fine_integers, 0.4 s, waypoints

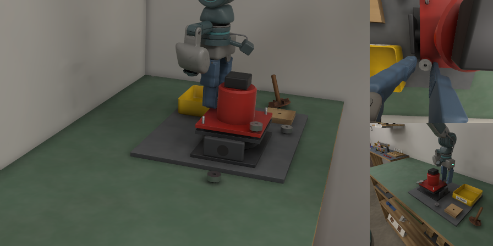R 658 83 88, 0 0 -100, -5 100 0, 34. Camera 40 1086 488, 53 -77 -36, -82 -58 4
65818,8287,8846,-807,31388,-45,3379

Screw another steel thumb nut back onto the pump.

65682,7978,8850,-2216,31369,53,0
